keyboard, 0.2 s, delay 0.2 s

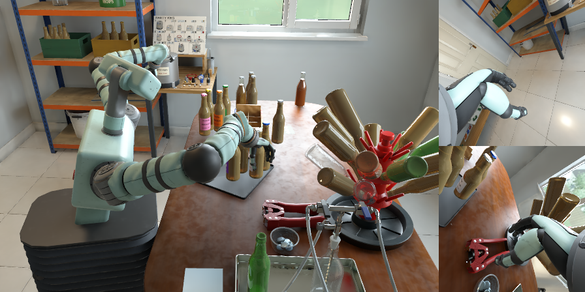R 144 655 1048, 15 99 -8, 78 -7 63, 55, tips 13 4 105, 20 71 105, 5 72 105. L -346 622 1752, 0 100 0, 79 0 -61, 46, tips 13 -10 104, 20 -68 105, 6 -69 105. Base. Camera 899, 0 49 87, 100 0 0

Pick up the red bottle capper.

R> d16 f19 w9 k2 q7 l2 x15 thumb 0 2 0 index 0 -2 0 middle 0 -2 0
